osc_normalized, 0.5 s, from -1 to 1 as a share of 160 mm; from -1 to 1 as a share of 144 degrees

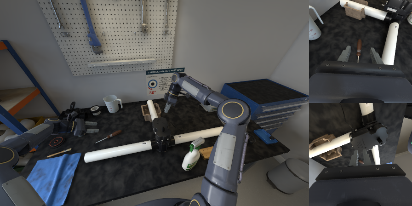R 569 -219 272, -3 29 -96, -96 26 10, 14. L 624 263 162, 27 -77 -57, -94 -33 0, 60. Base. Camera 59 -19 743, 77 -18 -61, -23 -97 0

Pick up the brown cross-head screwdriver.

[-0.180, 0.071, 0.078, 0.055, 0.073, -0.224, 0.74, 0.000, -0.004, -0.106, 0.000, 0.000, 0.000, -0.10, 0.000, 0.000, 0.000]
